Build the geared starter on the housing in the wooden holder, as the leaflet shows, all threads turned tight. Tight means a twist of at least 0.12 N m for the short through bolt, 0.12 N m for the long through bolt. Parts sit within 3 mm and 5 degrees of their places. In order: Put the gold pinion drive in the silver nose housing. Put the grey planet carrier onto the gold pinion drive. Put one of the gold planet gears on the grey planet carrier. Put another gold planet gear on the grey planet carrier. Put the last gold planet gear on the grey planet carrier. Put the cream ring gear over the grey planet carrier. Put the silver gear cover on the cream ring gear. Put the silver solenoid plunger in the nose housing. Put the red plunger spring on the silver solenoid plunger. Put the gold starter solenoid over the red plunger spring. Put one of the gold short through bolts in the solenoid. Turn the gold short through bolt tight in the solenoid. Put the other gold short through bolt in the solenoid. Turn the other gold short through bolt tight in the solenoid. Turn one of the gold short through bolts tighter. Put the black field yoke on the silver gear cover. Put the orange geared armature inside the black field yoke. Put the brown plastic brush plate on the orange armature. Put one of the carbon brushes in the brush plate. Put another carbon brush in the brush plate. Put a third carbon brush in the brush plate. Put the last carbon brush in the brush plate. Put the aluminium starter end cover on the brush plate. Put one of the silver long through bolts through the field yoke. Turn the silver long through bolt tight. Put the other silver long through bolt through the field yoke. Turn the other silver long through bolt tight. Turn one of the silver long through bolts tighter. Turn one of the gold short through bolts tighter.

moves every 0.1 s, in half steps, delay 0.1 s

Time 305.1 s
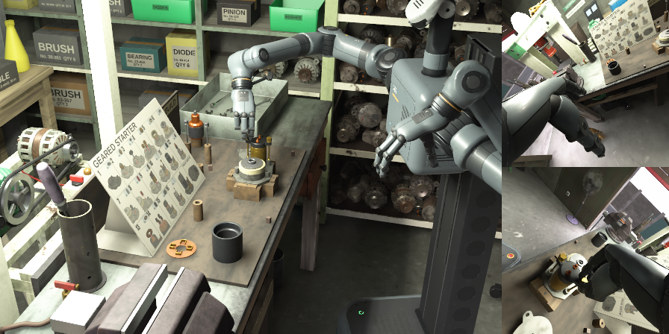C530 R499728688500600496494497400006t516536623i525558625m506558624r487541560e568679767 L584674545500600501600500508096t517513622i529394623m506393625r482393621e661697535

R502500500500580500500
R502500500500580500500m500489494r500501498
R502500498500578500500
R502498498500578500500
R502498498500580500500
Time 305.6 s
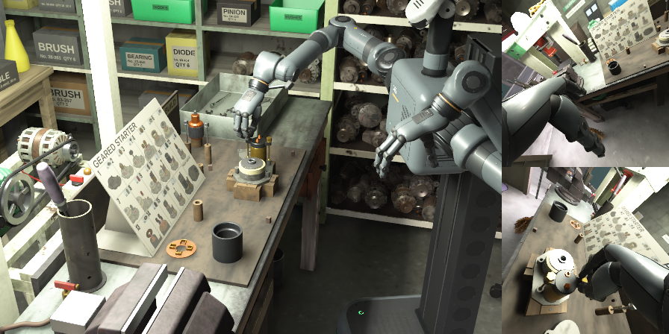C530 R500728687498600498429497430006t516536623i524558625m506558624r487542557e578674772 L584674545500600501600500508096t517513622i529394623m506393625r482393621e661697535

R500500498500582502500
R500498498500582502500
R498498498500580500500e447526467
R498498498500580500500
R498498498502580500500
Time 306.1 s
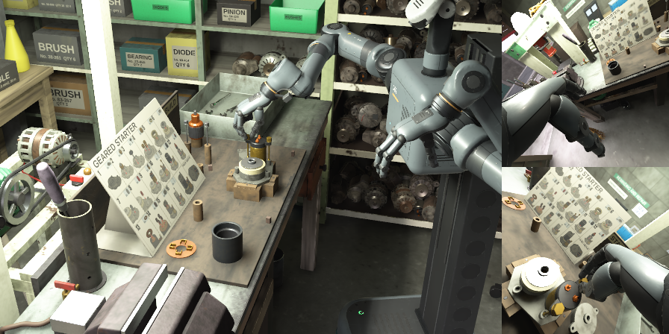C530 R500728686496600499400496497006t515536623i524558625m506558624r486542556e571680768 L584674545500600500600500508096t517513622i529394623m506393625r482393621e661697535

R498498498502572500500e439520447
R498498498502556500500t507524490m500487494
R498498500502536500500
R500498500
Rt505520492i499491497m500488494r500501500
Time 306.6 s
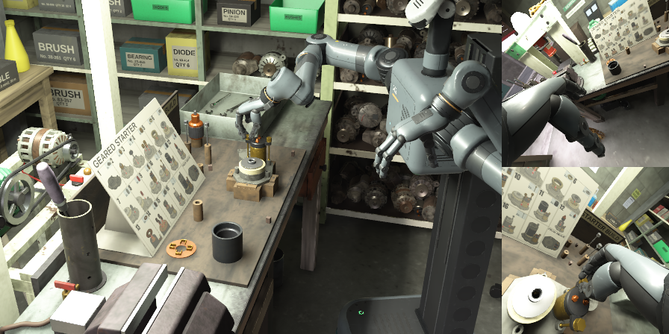C530 R499728686496600502414496550005t516536623i524556624m506559625r486542556e558685757 L584674545500600500600500508096t517513622i529394623m506393625r482393621e661697535

Rt505522490i499490496m500487493
Rt505523490i499489496m500486493
hold
Rt504523490
hold
R502496502
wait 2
Rt502516494i499492497m500490495
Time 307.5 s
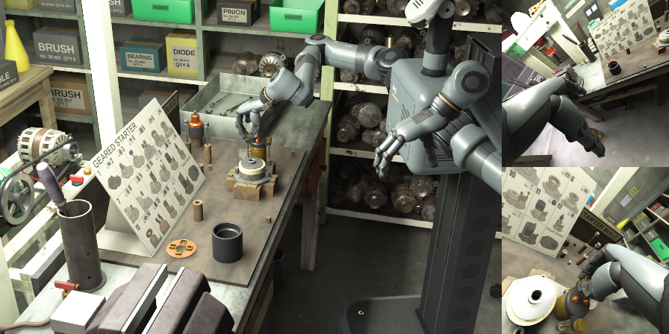C530 R499728686496600503414496551005t518537623i524556625m506559624r486543556e558685757 L584674545500600501600500508096t517513622i529394623m506393625r482393621e661697535

Rt501505499i500498499m500497499
Rt500499500i500501500m500501500
Rt500499500i500501500m500501500
Rt500499500i500502500m500502500
Rt500498500i500502500m500502500
Rt500495500i501506500m500504500r500499502
R500500500t499494500i501507499r500498506
Rt499496501i500505500r500497506
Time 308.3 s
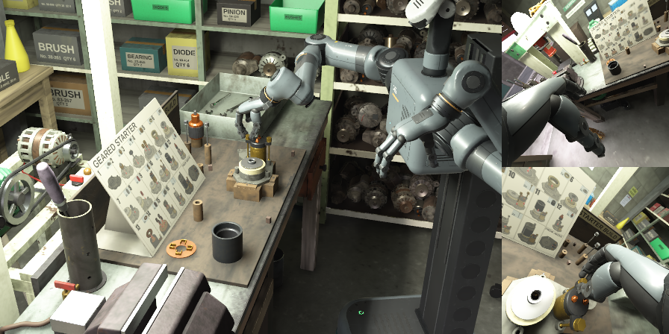C530 R499727686496600503414495552013t518533623i525561625m506562625r486543557e558684757 L584674545500600500600500508096t517513622i529394623m506393625r482393621e661697535

Ri500501500r500498507
hold
Rr500500503
R500500500500498500500r500500502
R502500500500488500500
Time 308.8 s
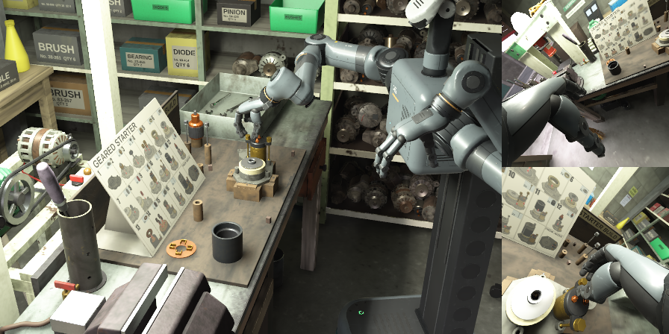C530 R499727686496600503414495552020t517529624i525565625m506565625r487540565e558685757 L584674545500600500600500508096t517513622i529394623m506393625r482393621e661697535

R502500502500470500500
R502500502500442498500
R502500504500418500500e568470560
R502500504498406500500
R502500504498402500500
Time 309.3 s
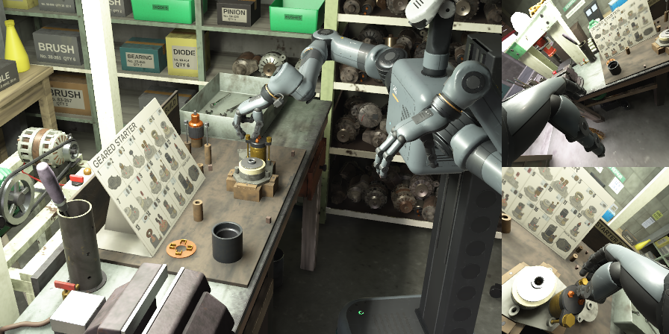C530 R500728686496600501401496514020t517529624i525564625m506565625r487540567e566681765 L584674545500600501600500508096t517513622i529394623m506393625r482393621e661697535

R500500504498404500500t500500499
R500500504500408500500
R498500504500412500500
R496500504498416500500
R496498502498418500500
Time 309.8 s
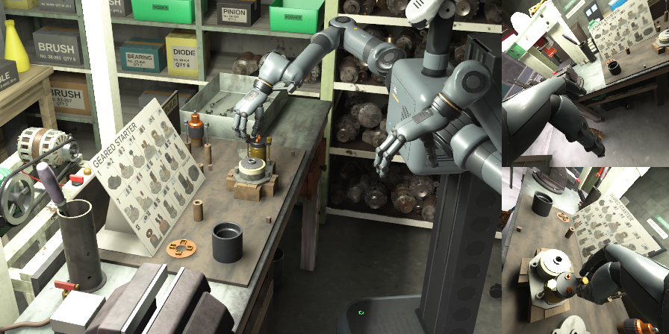C530 R500728687498600499425497434019t517529623i525564625m506565625r487540567e579674772 L584674545500600501600500508096t517513622i529394623m506393625r482393621e661697535

R498498500500416500500
R498498500500410500500
R498500500500404500500e436530460
R498500500500412500500
R498500500500434498500
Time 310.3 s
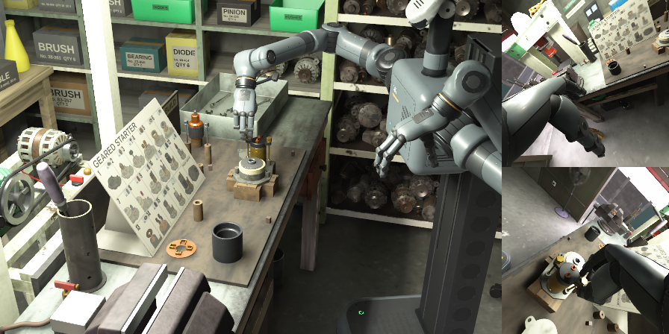C530 R499728688500600496496496400019t517529623i525564625m506565625r487540567e568679767 L584674545500600500600500508096t517513622i529394623m506393625r482393621e661697535

R500500500500458498500
hold
R502500502502496500500
hold
hold
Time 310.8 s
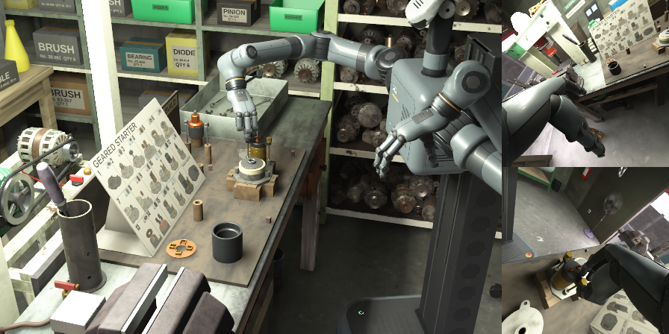C530 R499728688502600496529496405019t517529623i525564625m506565625r487540567e561682761 L584674545500600500600500508096t517513622i529394623m506393625r482393621e661697535

hold
hold
R500500500
R498502500
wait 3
Rt500503501i500495500m500494500
hold
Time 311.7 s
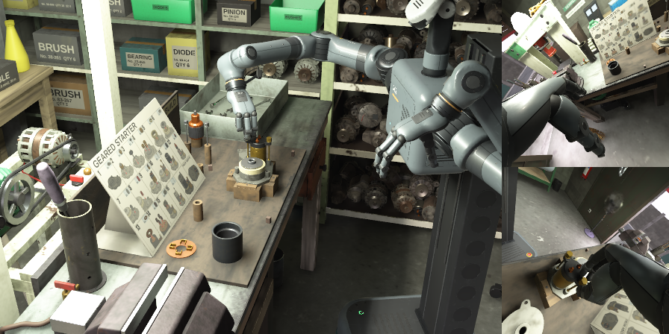C530 R499728688502600496529496404019t517529623i525564625m506565625r487540567e561682760 L584674545500600500600500508096t517513622i529394623m506393625r482393621e661697535

Rt500504500i500495500m500494499
Rt500505500i500495500m500494499
Rt500505500i500500499m500494500
R500500502500502500500t500502500m500499500
R500500502500512500500t501509497i500494498m500496497r500500499
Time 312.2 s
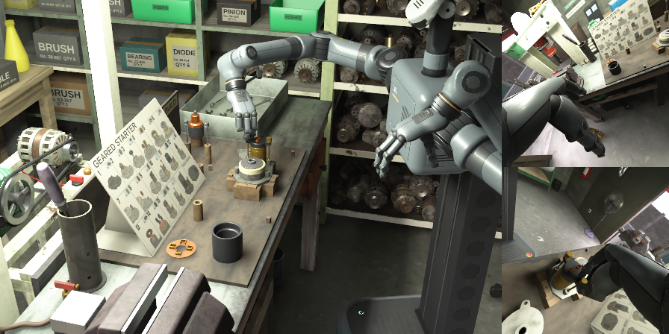C530 R499728687502600496529496404009t517533624i525559625m506557625r487540567e561682760 L584674545500600501600500508096t517513622i529394623m506393625r482393621e661697535

R500502500500526500500t502517493i499489497m500492495r500500497
R502500500500548500500t502518493i499489497m500490495
R502500500500566500500i499490497r500500497e552470539
R502498500500576502500t503518493r500500497
R502498500500578502500t504521492i499490497m500489495r500500497
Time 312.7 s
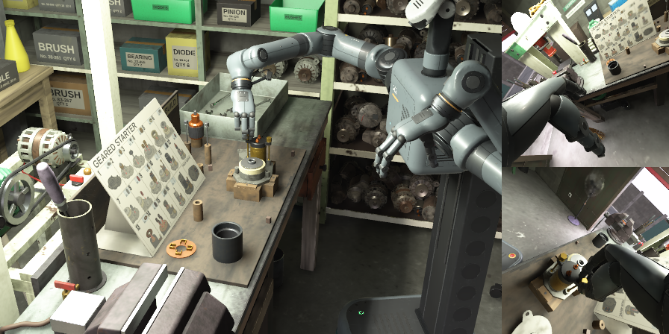C530 R499728687500600497489497401006t515535623i524557624m506558625r487540563e571677768 L584674545500600501600500508096t517513622i529394623m506393625r482393621e661697535

R500500502498578500500t505523491i499490496m500487493r500500497
R500500502498578500500t505524490i499489496m500485493r500500497
R500500500500578500500t506524490m500485492
R500498498500578500500r500501498
R500500498500580500500t508524490r500501498
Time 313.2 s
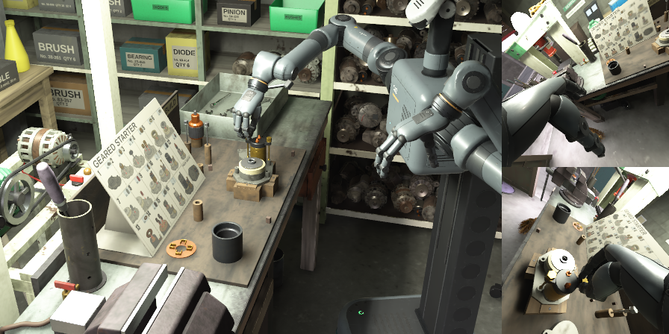C530 R500728687498600498432497427004t514537623i524555624m506558625r487540559e578673772 L584674545500600501600500508096t517513622i529394623m506393625r482393621e661697535

R500498498498578502500
R498498498498564502500
R498498500498548500500t509524490r500501499
R498498500500528500500
hold
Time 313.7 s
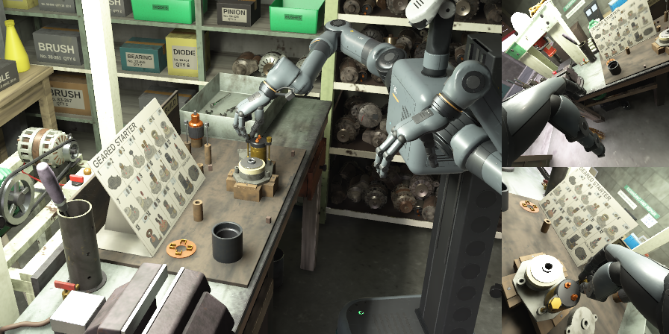C530 R500728686496600499402496480004t513536623i524554624m506558625r487541557e574677770 L584674545500600500600500508096t517513622i529394623m506393625r482393621e661697535

Rt511525490i499493497r500501500
hold
Rt509519493i500494498m500488494
Rt503507498i500498499m500496498
Rt499500500i500501500m500501500r500499500
Rt500499500i500501500m500501500
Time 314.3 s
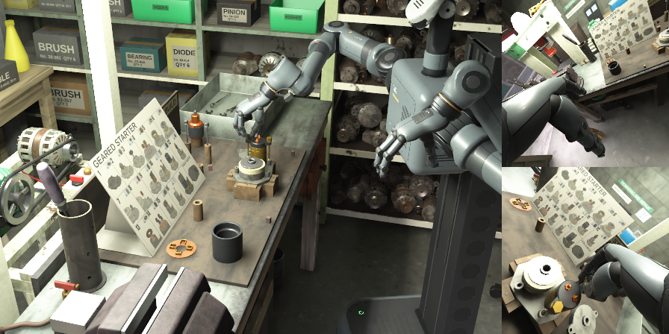C530 R500728686496600499401496484005t513535623i524554624m506559625r486543557e573677770 L584674545500600501600500508096t517513622i529394623m506393625r482393621e661697535

Rt500498500i500502500m500502500
Rt501498500i500503500m500502500
Rt501495499i501507500m500505499r500500501
Rt503495500i501509500m500505499r500499505
Rt503497500i501509500m500503499r500500506
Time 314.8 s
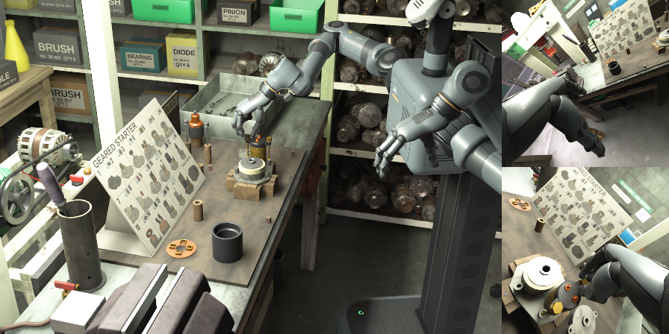C530 R500728686496600500401495484014t513531623i525560624m506563625r487542557e573677770 L584674545500600501600500508096t517513622i529394623m506393625r482393621e661697535

Rt503499501i500504501r500499505
Rr500499505
Ri500499501r500499504
R500500500500498500500i500499500
R500500500500488498500t501500500
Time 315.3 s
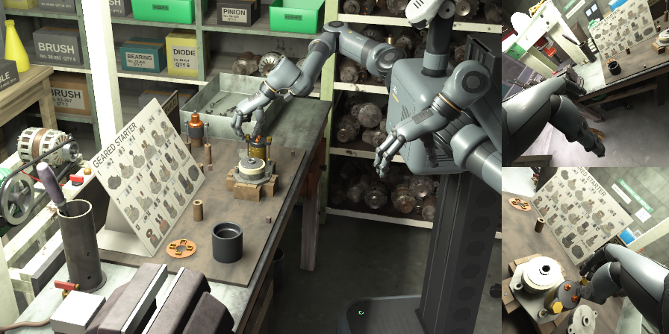C530 R500728687496600500401496484020t516529623i525565625m506565624r487540566e573677770 L584674545500600501600500508096t517513622i529394623m506393625r482393621e661697535

R502502502500474498500r500500501
R502502504500446500500
R500502504500420500500e529472513
R499500506500412500500
R496502504500414500500
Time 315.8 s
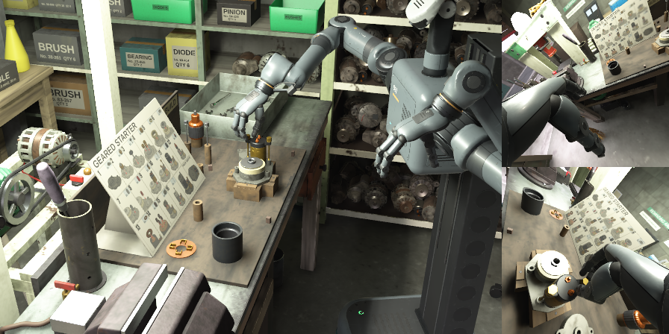C530 R500728687497600498419497442019t518530623i525565625m506565624r487540567e578674772 L584674545500600501600500508096t517513622i529394623m506393625r482393621e661697535

R496502502500418500500
R496498500498416500500
R498496500498414500500
R498498500500410500500
R498500500500416500500
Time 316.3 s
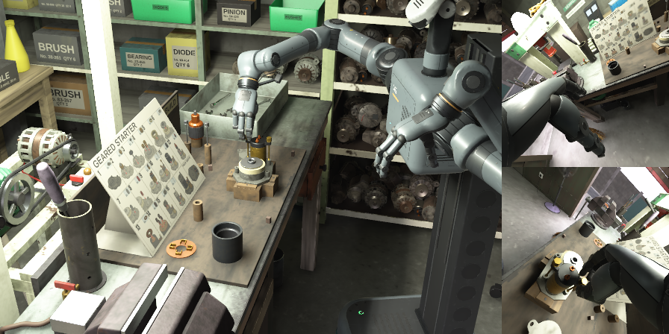C530 R499728688499600496484496401020t517529623i525565625m506565624r487540567e572675769 L584674545500600500600500508096t517513622i529394623m506393625r482393621e661697535

R498500498500434500500
R500500500500458500500e465510473
R500498500502480500500
hold
hold
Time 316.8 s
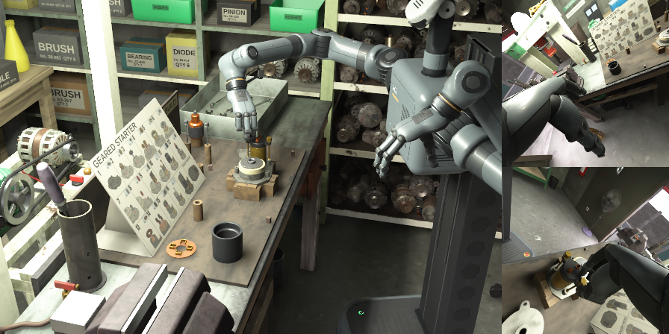C530 R499728687501600496527496404020t517529623i525565625m506565624r487540567e562680761 L584674545500600500600500508096t517513622i529394623m506393625r482393621e661697535

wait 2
R502500502t500504500i500495500m500496500
R502502504
Rt500504500i500495500m500496500
Rt500504500i500495500m500496500
Rt499504500i500495500m500496500
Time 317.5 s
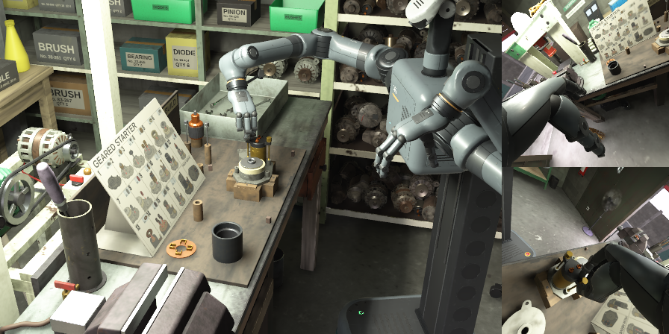C530 R499728688501600497526496404012t517533623i525560625m506561624r487540567e562680761 L584674545500600500600500508096t517513622i529394623m506393625r482393621e661697535

R500500500500502500500i500499500m500498500
R500500500500512500500t500504499i500497499m500498499
R500500500500524500500t502514495i499492497m500494497r500500498
R500500500500540500500t503523490i499487495m500489495r500500497
R502498500498552500500t503525489i499486494m500488494
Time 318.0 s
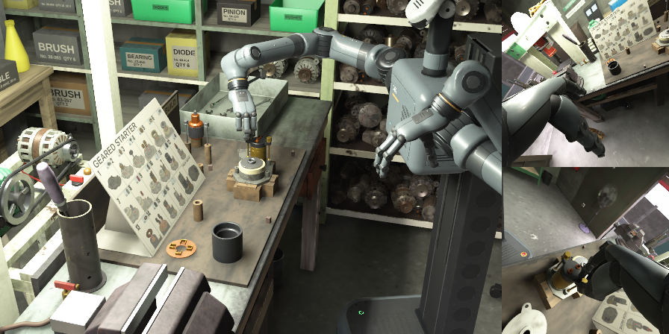C530 R499728688501600497518496402007t517535623i524558625m506559624r487540566e564680763 L584674545500600500600500508096t517513622i529394623m506393625r482393621e661697535

R502498500498558500500t504525489i499485494m500488494r500500497
R502498500500558500500t505524490r500500497
R500498500500558500500t505518494i499490497m500491496e538468521
R500498500500560500500t507517494i499492497r500500497
R498498500500560500500t509520492i499492496m500489495
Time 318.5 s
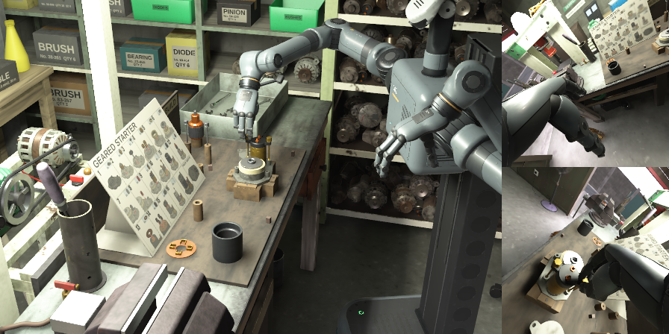C530 R500728688499600496467496406004t513537623i524555624m506559624r487540562e574674770 L584674545500600501600500508096t517513622i529394623m506393625r482393621e661697535

R498498500500560500500t510523491i499491496m500488494r500500497
R498498500500560500500t510525489i499490496m500486493
R498498500500560500500t511525489r500501498
R498498500498554500500
R496496500498546502500t513525489r500501499
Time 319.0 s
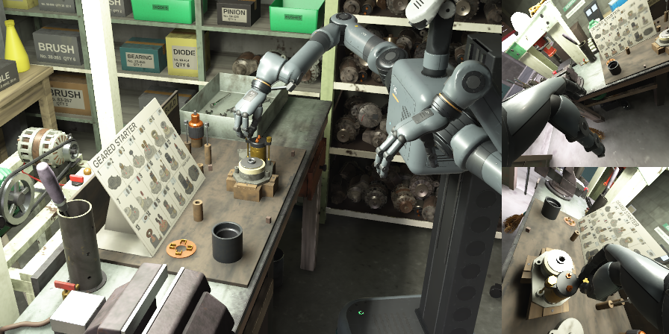C530 R500728687497600498423497436004t512537622i524554624m506560625r487540558e579672772 L584674545500600501600500508096t517513622i529394623m506393625r482393621e661697535

R496496502500528500500
Ri499492497r500501499
Rt505522491i499492497m500483492
hold
Rt502517493i499494497m500487494
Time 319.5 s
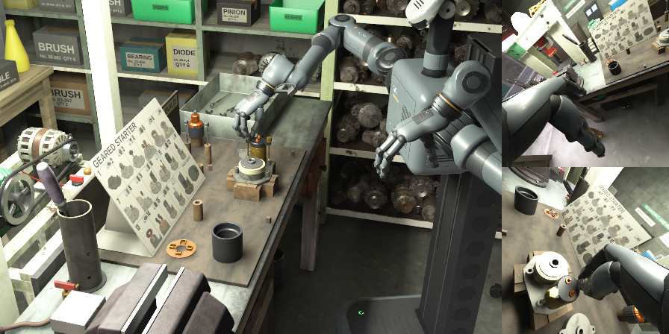C530 R500728686497600498412496454000t520540622i524552623m506560625r487542556e578673772 L584674545500600501600500508096t517513622i529394623m506393625r482393621e661697535

Rt501506498i500498499m500495498
Rt500499500i500501500m500501500
Ri500501500m500501500
Rt500498500i500502500m500502500
Rt500498499i500503500m500502499
Rt500494499i501509500m500505499r500499502
Rt498494500i501512501r500499505
Rt498494501i501513501m500502500r500499505
R500502500500500500500t498496501i501507501m500499500r500499506
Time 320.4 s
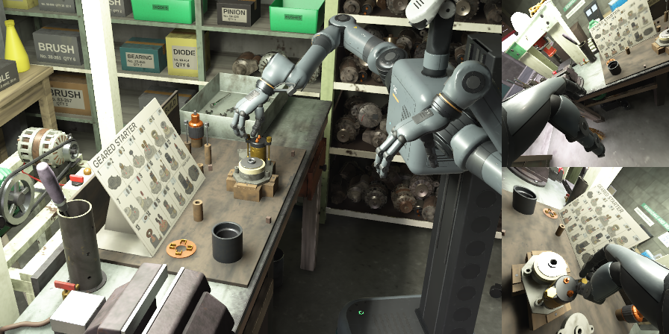C530 R500728687497600498411496454016t519532622i525563624m506567624r487541560e578673772 L584674545500600501600500508096t517513622i529394623m506393625r482393621e661697535

R502498498t498498501i500501500m500498500r500499505
R502486498i500498500r500499504
R500474500r500500503
R500480500
hold
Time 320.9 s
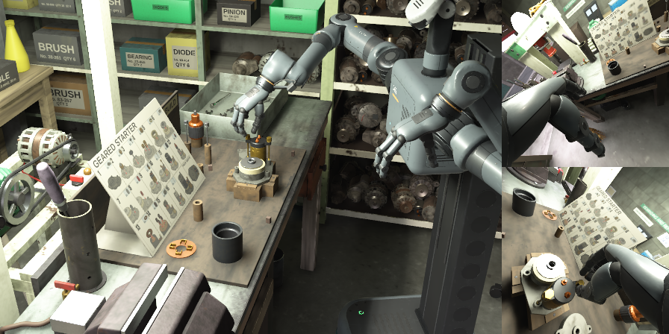C530 R500724687496600498411496454020t517529623i525565624m506565624r487540566e579672772 L584674545500600501600500508096t517513622i529394623m506393625r482393621e661697535

hold
hold
R500502502500482500500
R500502502500464500500
R500502502500450500500
R498502502500442500500
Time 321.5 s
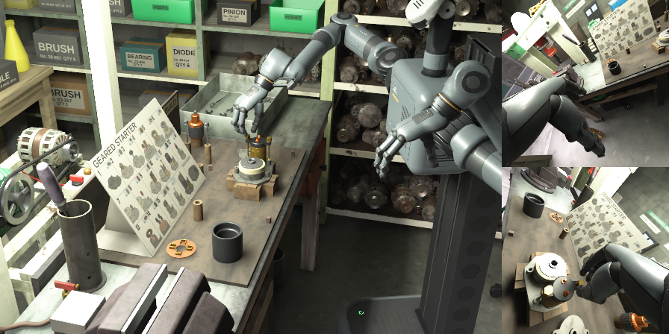C530 R500724687497600498418496443019t517529623i525565624m506565624r487540567e579671772 L584674545500600501600500508096t517513622i529394623m506393625r482393621e661697535

R498504502500440500500
R498504502500438500500
R500504502502438500500
R500508500500444500500
R500512500500460500500
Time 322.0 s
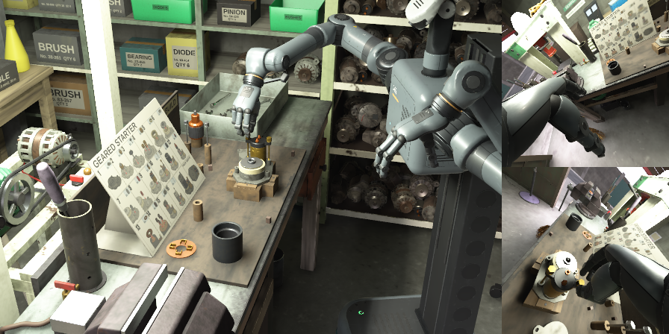C530 R500725688499600497460496408019t517529623i525565624m506565624r487540567e575672770 L584674545500600500600500508096t517513622i529394623m506393625r482393621e661697535

R500516502500478500500
hold
R500504500
hold
hold
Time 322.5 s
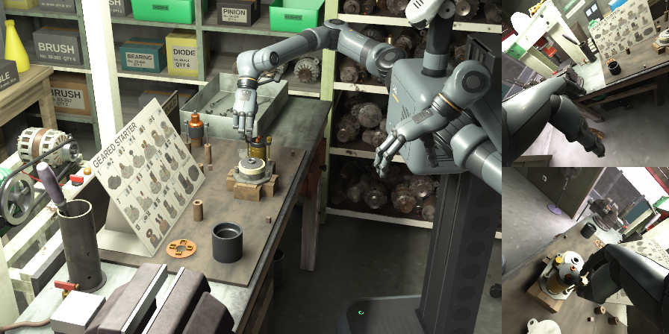C530 R500728688499600496479496402019t517529623i525565624m506565624r487540567e572675769 L584674545500600500600500508096t517513622i529394623m506393625r482393621e661697535

Rt500502500i500499500m500498500
Rt500504500i500496500m500495500
Rt500504500
Rt500504500i500496500m500495500
Rt500504500i500496500m500495500
Rt500504500i500496500m500501500
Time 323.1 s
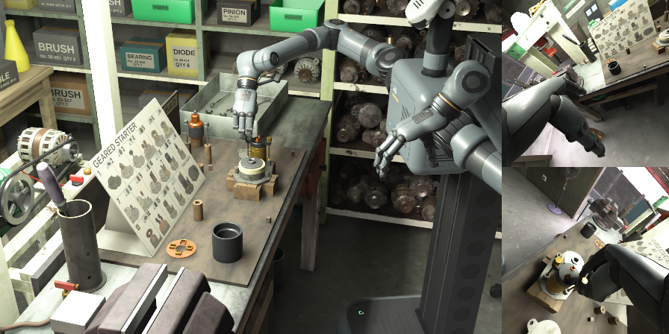C530 R500728688499600496478496402011t517534623i525561624m506560625r487540567e572675769 L584674545500600500600500508096t517513622i529394623m506393625r482393621e661697535

Rt500499500i500496500
Rt500504499i500499500m500496499
Rt501512496i500495498m500491497r500500497
Rt502517494i499493497m500490496
Rt502519493i499492497m500490496r500500497
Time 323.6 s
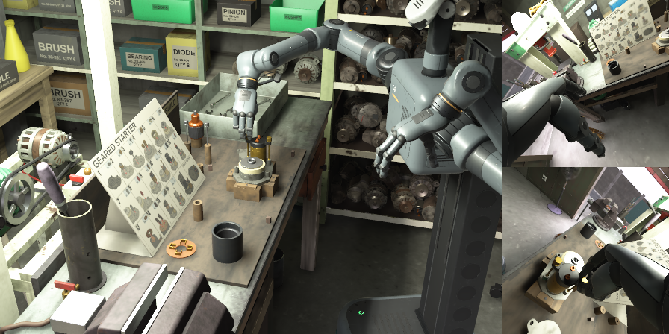C530 R500728688499600496478496402007t517536623i525558624m506559625r487540565e572675769 L584674545500600501600500508096t517513622i529394623m506393625r482393621e661697535

Rr500500497
Rm500490496r500500497
Rr500500497
Rr500500497
R500498500500510500500e504488502
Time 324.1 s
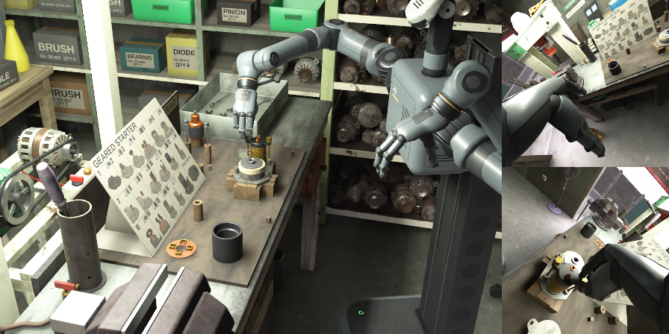C530 R500728688499600496478496402006t517537623i524558624m506558625r487540561e572675769 L584674545500600500600500508096t517513622i529394623m506393625r482393621e661697535

R502498500500524500500r500501497
R502498500500540500500
R502498500500554500500
R500496498500558500500t503517494i499492497r500501499
R500496498500560500500t504518493m500489495
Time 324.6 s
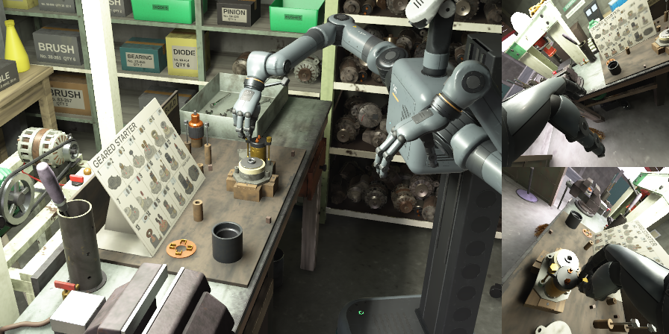C530 R500728688498600497448496415005t515537623i524557624m506558625r487541557e576672771 L584674545500600500600500508096t517513622i529394623m506393625r482393621e661697535

R498496498500560500500t506518493m500489494r500501499
R498496500498560502500t507521492i499492497m500487493
R498496500498560502500t509524490m500486492
R496496500500560500500t511525490i499492497m500484492
R496496500500562500500i499493497
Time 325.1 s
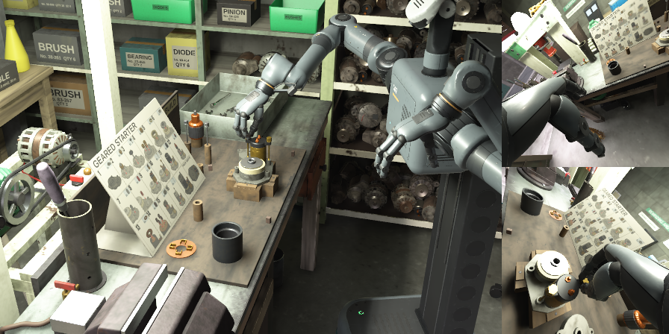C530 R500728687496600498412496453004t510537622i524554623m506559625r486542556e579672772 L584674545500600501600500508096t517513622i529394623m506393625r482393621e661697535

R496496502500560500500t514525490
R496496502500554500500t515526489i500496498e468508481
R496498504500546500500t507525489i500497499m500480490
R497498506500528500500
Rt499521490i499493497m500483492
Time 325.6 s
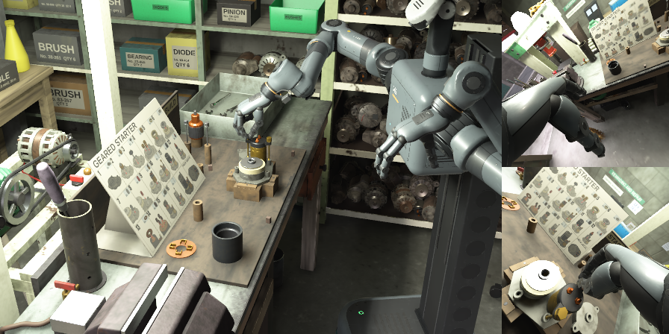C530 R499728685495600499400495498000t521542622i524553623m506559626r486542556e571676768 L584674545500600501600500508096t517513622i529394623m506393625r482393621e661697535

R503498510502504500500
L502498504
hold
hold
Rt498513494i500497499m500489494r500499502
Rt497498499i500505501m500498497r500498506
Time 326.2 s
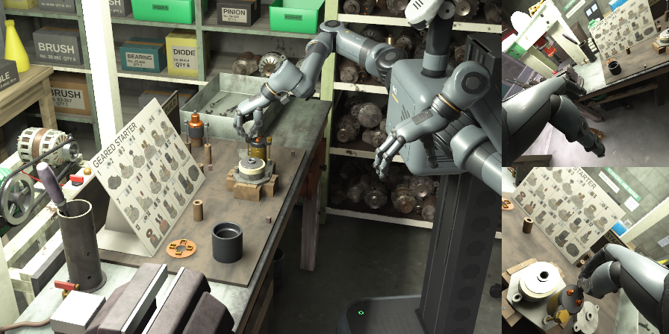C530 R499728685495600499400495500000t521542622i524553622m506559626r486542556e570676768 L584674545500600501600500508096t517513622i529394623m506393625r482393621e661697535

Rt496488502i501511502m500505499r500499507
R501500510t496486502m500505499r500500507
Rt494486502m500505499r500500505
Rt496491501
Rt499498500i500501500m500501500r500499502
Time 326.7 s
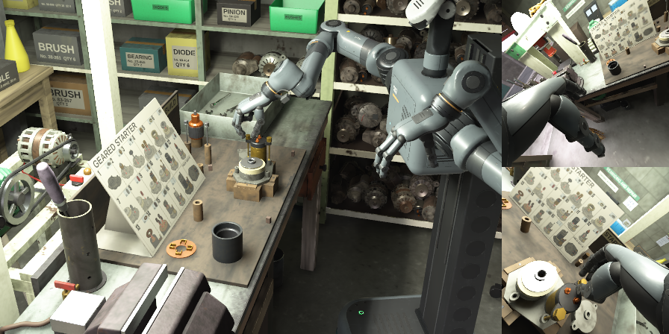C530 R500727687495600500400495501019t517529624i525564624m506564625r487541565e571676768 L584674546500600500600500508096t517513622i529394623m506393625r482393621e661697535

R500498496t501502500 L502500498
R500486496
R500474498m500499500 L502500500
R500480502
hold
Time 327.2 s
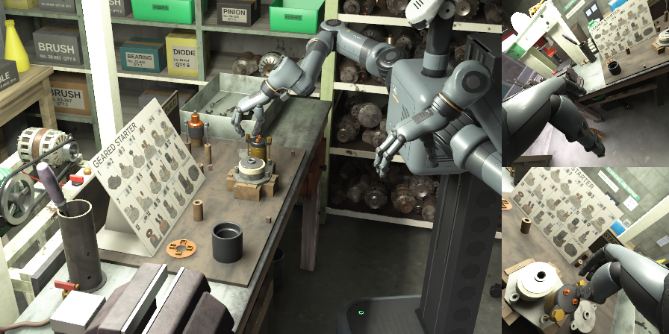C530 R499725687495600500400495501020t517528624i525565625m506565625r487540567e570675768 L584674545500600501600500508096t517513622i529394623m506393625r482393621e661697535

hold
R500500502 L498500500
hold
hold
R500498500 L500498502
R500490500e500490500 L500490500e500488500
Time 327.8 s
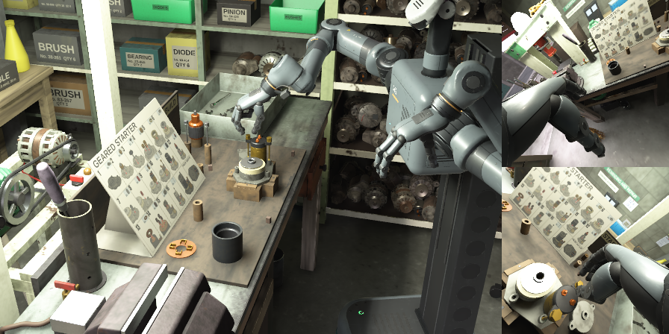C530 R499724687495600500400495500020t517529624i525565625m506564624r487540567e571675768 L584674545500600500600500508096t517513622i529394623m506393625r482393621e661697535

R500474500e500476500 L500474500e500474500
R500458500e500462500 L500458500e498460498
R502452500e500458500 L502452500e496454496
R502460500e500462500 L502460500e498462498
R500464500e500466500 L500464500e500464500
